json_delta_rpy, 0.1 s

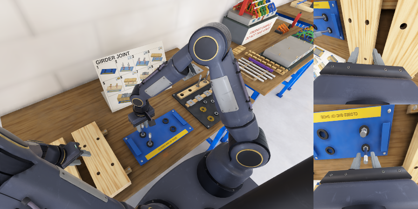R 427 -32 75, 0 0 -100, -1 100 0, 30. L 429 253 97, 11 -42 -90, 5 91 -42, 42. Base. Camera 43 192 760, 51 -41 -76, -59 -80 3

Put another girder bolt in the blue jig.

{"right": {"position": {"x": -0.3, "y": -1.0, "z": 9.6}}}
